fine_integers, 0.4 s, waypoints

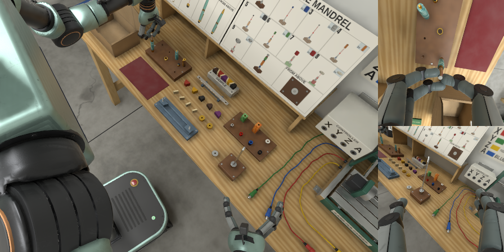R 408 -351 194, 75 55 -36, 66 -65 39, 126, tips 0 -75 146, 12 74 147, -12 74 147. L 506 431 112, -1 4 -100, -96 -27 0, 0, tips 0 8 131, 12 -10 132, -12 1 128. Base. Camera 170 -336 927, 27 35 -90, 84 -54 4
40840,-35063,19432,-21623,-12606,-17026,12610,0,-7488,14559,1152,7363,14674,-1151,7363,14674,50603,43097,11190,-24813,18815,451,0,0,839,13111,1151,-1032,13176,-1152,76,12819,0,0,0

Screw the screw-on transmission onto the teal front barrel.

40842,-35072,19420,-21621,-12611,-17034,12610,0,-7487,14560,1152,7360,14675,-1151,7360,14675,50254,42857,10943,-29824,8701,287,0,0,-551,12197,1152,868,11876,-1152,608,12343,-18,20,0
